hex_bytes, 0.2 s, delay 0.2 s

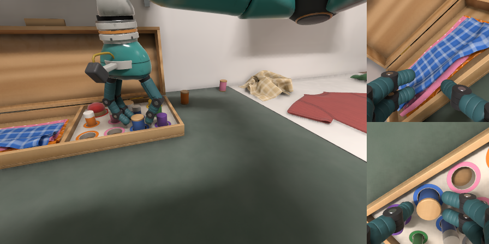R -98 162 303, 3 100 7, -98 1 21, 32, tips 0 -25 145, 12 24 146, -12 24 147. L -378 126 163, -27 47 84, 77 63 -10, 29, tips 0 24 145, 12 -23 147, -12 -23 147. Base. Head -24 30. Camera 210, 0 50 87, 100 0 0

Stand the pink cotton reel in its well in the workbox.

7D97A6793800800800BD6800800800800800800800800800800800800800800800C37800800800800800800800800800800800800800800
